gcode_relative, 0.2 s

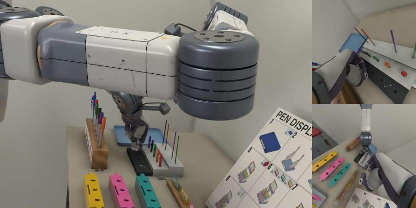R 453 -277 1033, 0 0 -100, 41 91 0, 3, tips 17 34 106, 18 61 108, 6 43 74, -10 40 66, -21 39 59. L 600 -27 811, 0 0 -100, -89 -46 0, 0, tips 17 -39 106, 19 -51 108, 6 -44 67, -10 -41 60, -22 -41 54. Camera -258 -826 1245, 73 64 -23, 68 -73 13

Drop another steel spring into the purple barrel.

T1 G91 G1 X0.0 Y0.0 Z0.0 A0.0 B0.0 C0.0 S3.4
T2 G91 G1 X0.1 Y-0.1 Z4.6 A-0.4 B-0.2 C0.1 S0.0
